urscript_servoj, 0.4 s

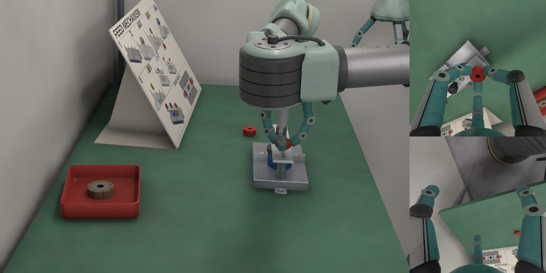R joints 97 33 -88 99 -122 116 118, 501 -145 174, 0 0 -100, 0 100 0, 142, tips 0 -82 147, 71 41 147, -71 41 147. L joints 82 66 -80 126 -130 115 147, 385 319 102, 0 0 -100, -60 80 0, 24, tips 0 20 146, 17 -10 146, -17 -10 146. Torso joints 379. Base. Camera -421 1198 605, 70 -59 -39, -63 -77 3
servoj([1.7005, 0.5711, -1.5395, 1.7345, -2.1259, 2.0287, 2.0636]) # right
rq_move(0) # right
set_thumb([0.000, -0.082, 0.147]) # right
set_index([0.071, 0.041, 0.147]) # right
set_middle([-0.071, 0.041, 0.147]) # right
servoj([1.4283, 1.1596, -1.4026, 2.1923, -2.2604, 2.0035, 2.5723]) # left
rq_move(213) # left
set_thumb([0.000, 0.020, 0.146]) # left
set_index([0.017, -0.010, 0.146]) # left
set_middle([-0.017, -0.010, 0.146]) # left
set_torso([0.379])
set_base([0.000, 0.000, 0.0000])

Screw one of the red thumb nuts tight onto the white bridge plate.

servoj([1.3767, 1.1564, -1.3505, 2.1902, -2.2815, 2.0215, 2.8534]) # left
rq_move(239) # left
set_thumb([0.000, 0.008, 0.141]) # left
set_index([0.003, -0.002, 0.138]) # left
set_middle([-0.002, -0.001, 0.138]) # left
set_base([0.000, 0.000, -0.0003])
